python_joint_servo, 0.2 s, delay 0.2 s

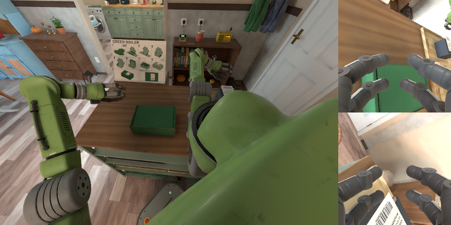R joints 51 54 30 18 -26 -115 140, 294 -822 1038, -69 -58 -44, -55 3 83, 30, tips 18 -23 146, 18 23 147, -18 23 147, -18 -23 147. L joints -21 23 76 23 90 -115 123, 550 -190 1099, -2 -82 -57, -67 -41 62, 23, tips 19 24 145, 18 -15 145, -18 -15 145, -18 15 144. Torso joints 620. Base. Head -45 50. Camera 88 -58 1463, 45 -45 -77, -71 -71 0
right.servo_j([0.893, 0.940, 0.526, 0.306, -0.454, -2.012, 2.436])
right.gripper.move(0.030)
right.move_thumb(0.018, -0.023, 0.146)
right.move_index(0.018, 0.023, 0.147)
right.move_middle(-0.018, 0.023, 0.147)
right.move_ring(-0.018, -0.023, 0.147)
left.servo_j([-0.359, 0.400, 1.320, 0.408, 1.565, -2.009, 2.154])
left.gripper.move(0.023)
left.move_thumb(0.019, 0.024, 0.145)
left.move_index(0.018, -0.015, 0.145)
left.move_middle(-0.018, -0.015, 0.145)
left.move_ring(-0.018, 0.015, 0.144)
torso.move(0.620)
base.move(0.000, 0.000, 0.000)
head.move(-0.785, 0.874)

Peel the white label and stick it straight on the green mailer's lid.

right.servo_j([0.863, 0.876, 0.468, 0.292, -0.652, -1.964, 2.386])
right.move_thumb(0.018, -0.023, 0.147)
left.gripper.move(0.029)
left.move_thumb(0.019, 0.023, 0.146)
left.move_index(0.018, -0.023, 0.147)
left.move_middle(-0.018, -0.023, 0.147)
left.move_ring(-0.018, 0.023, 0.146)
head.move(-0.783, 0.874)
